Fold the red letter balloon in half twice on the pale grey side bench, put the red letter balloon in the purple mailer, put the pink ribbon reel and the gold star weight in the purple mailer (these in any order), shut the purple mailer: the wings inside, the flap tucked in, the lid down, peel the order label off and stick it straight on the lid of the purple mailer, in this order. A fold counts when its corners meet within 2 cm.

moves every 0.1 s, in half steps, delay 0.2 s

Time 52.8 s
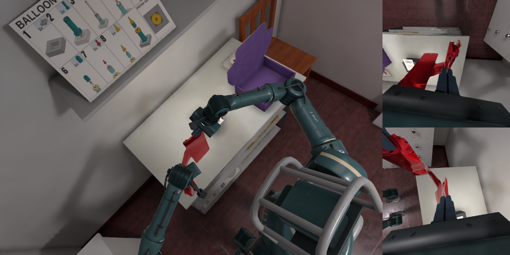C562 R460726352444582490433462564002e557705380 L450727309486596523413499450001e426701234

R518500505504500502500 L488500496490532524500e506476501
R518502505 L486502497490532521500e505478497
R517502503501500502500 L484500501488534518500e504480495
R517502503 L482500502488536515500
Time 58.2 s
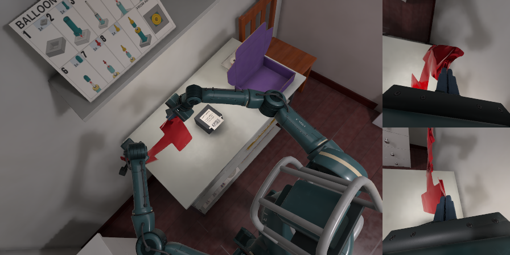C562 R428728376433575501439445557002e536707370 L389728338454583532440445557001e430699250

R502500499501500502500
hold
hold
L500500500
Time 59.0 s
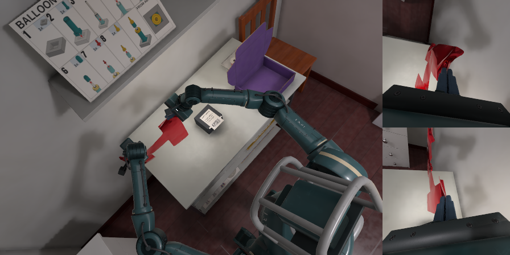C562 R428728376433574501439444557002e537707370 L389727338454583532440444557001e430699249

hold
hold
hold
hold
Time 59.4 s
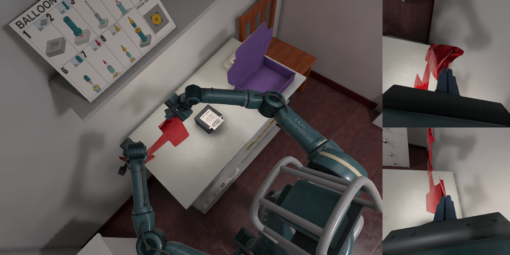C562 R428728376433574501439444557002e537707370 L389727338454583532440444557001e430699249

hold
hold
hold
R532508469499500498500 L534510468499500498500
R566522436496500498500 L566522436498500497500
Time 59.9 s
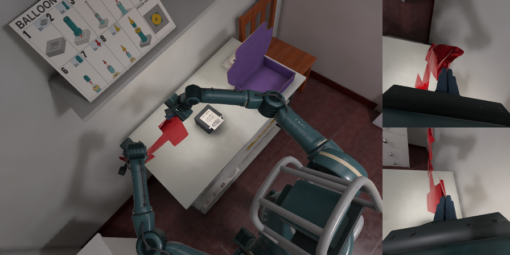C562 R428728376433574501439444557002e537707370 L389727338454583532440444557001e430699249

R579540425495500496500 L577540421497500495500
R573556429493500493500 L573556426493502493500
R566572436492500491500e549528522 L568572432492500491500e488522440
R564580437493500493500e546530517 L564578435492500491500e492524445
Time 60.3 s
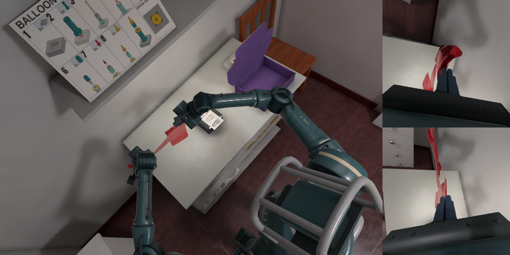C562 R440733364434575500439446558002e549712377 L402733326455584531439446558001e426703234

R562582441493500493500e539534512 L561582440492500491500e495528457
R557584445493500493500 L556586443492500491500e497528463
R550584452493500493500 L550584449493500493500
R542576459494500492500 L545576455493500493500
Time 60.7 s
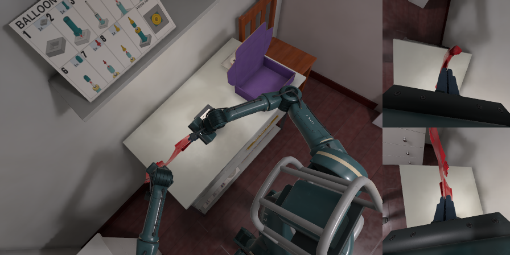C562 R454749351438578496436453561002e558720381 L415750313460588526436453561001e425708224

R532558469496498493500 L534560468493500493500
R521542478495498496500 L521542478
R509522489496500498500 L510520490
L503506498499500498500
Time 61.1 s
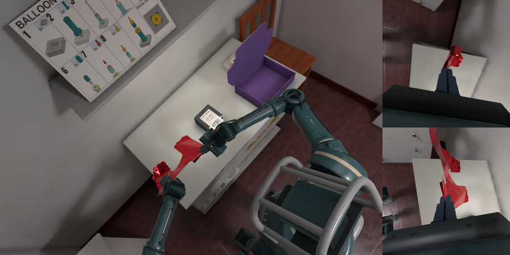C562 R462764344442581493434458562002e562726381 L423764305464591522434458563001e425713220

R500500500
L500500500
hold
hold
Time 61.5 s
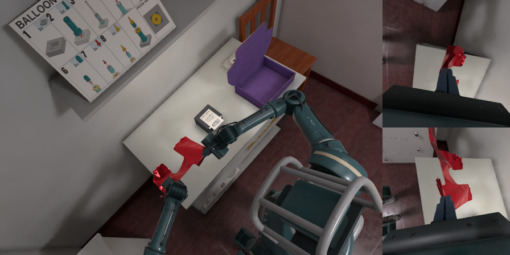C562 R463766343442581492434459563002e562726381 L424766305465591522434459563001e425714220

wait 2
R506510494504500502500 L506510494505500504500
R512524489507500507500 L512524489508500509500
R521540481513500513500 L521538481512500514500
R526550478517500518500 L525548476516500516500
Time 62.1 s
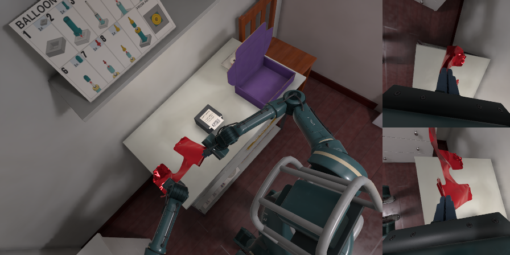C562 R464768342440580494435456562002e563728381 L426768303462589524435455562001e425715218

R525552473518500519500 L525552473518500517500
R525554473518500519500 L525552473520500518500
R523554477518500519500 L526552478520500518500
R523554480521500520500 L523552480520500518500
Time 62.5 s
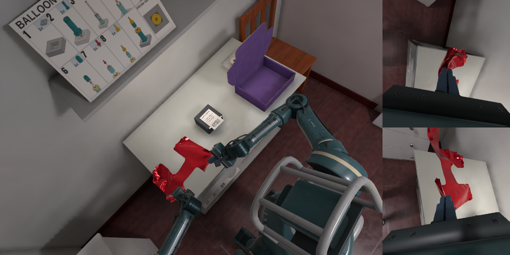C562 R470779336430572503442441555002e568737379 L431779298451580535442440555001e426722212

R520552479522500521500 L521554481521500520500
R518554480522500521500 L519554482522500521500e511544495
R516552484519500521500 L517550486519500521500
R515550487519500521500e524548472 L514548488518500519500
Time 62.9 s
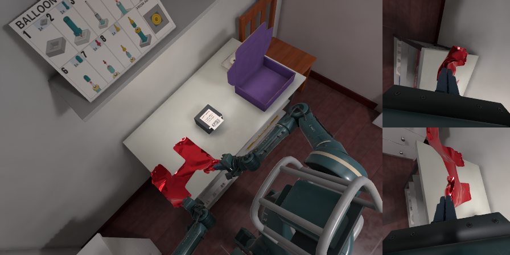C562 R474790332421559513452425546002e574750374 L435790294440566545452425545001e428732210

R512548489518500519500 L511548488518500519500
R508544490517500518500 L508546490518500517500
R506546494517500518500 L507544493516500516500
R506544494517500518500 L507544496516500516500
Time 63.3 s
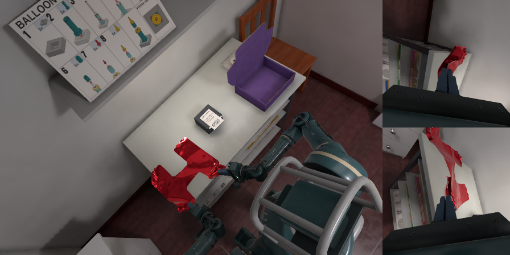C562 R477800329413546520463414536002e579760368 L438800291432551553463414535001e432741210

R507544496516500516500 L507544496516500516500
R507540493515500514500 L506540494516500516500
R504526495511500509500 L504526495
R502508499
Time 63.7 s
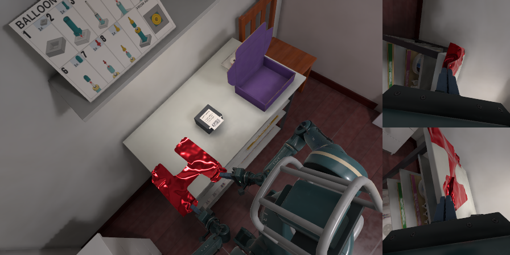C562 R478810328409533524474407526002e582767362 L439809290427536558474407525001e436751212

L500500500500500500500
hold
hold
hold
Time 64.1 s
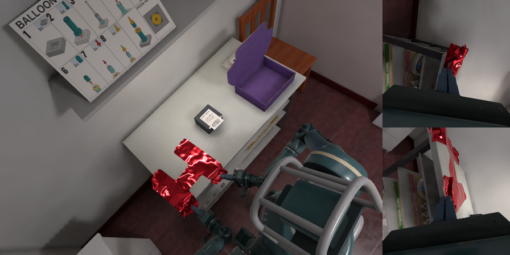C562 R479811328408531525475406524002e582768361 L440811290426534558475406524001e436752212

hold
R500500500
hold
hold
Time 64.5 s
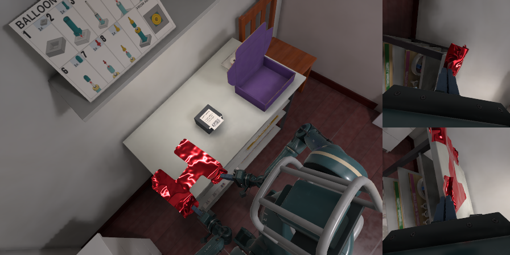C562 R479811328408531525475406524002e582768361 L440811290426534558475406524001e436752212

hold
hold
R504482495492500491500 L504482495493500493500e489480495
R509464492483500482500 L509464492484500484500e481462486
R507450493479500480500 L507450493478500479500e479452480
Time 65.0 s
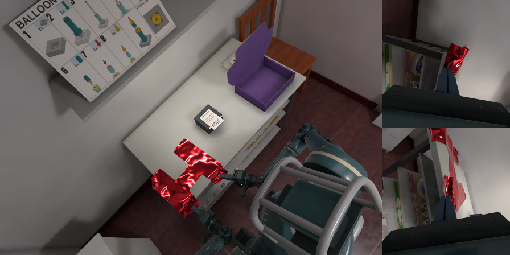C562 R479811328408532525474406524002e582768362 L440811290427535558475406524001e435750212

R502448496478500479500 L502448496478500479500e480450482
R496442501477498477500 L497444499478500479500e481446486
R492442506479498476500 L495442503478500479500
R488444508479498476500e465442538 L491444508477500477500
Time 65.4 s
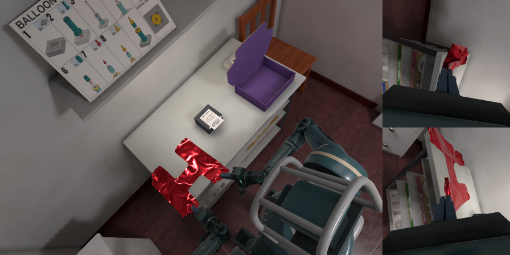C562 R480800327415549518461416538002e580759369 L441800289433554551461416538001e431739208

R483446511477500477500e463440535 L486446512477498477500
R476448514477498477500 L480450516477498477500
R472452516478498479500 L478454517478498479500
R477464516482498481500 L480466516483498482500
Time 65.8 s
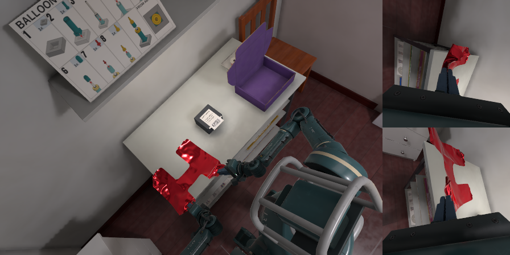C562 R477788329424564509447431549002e572747376 L438788291444572541447431549001e428728209

R482474512485498486500 L485474513488500486500
R490486507493500493500 L492486506493500493500
R497496502
hold
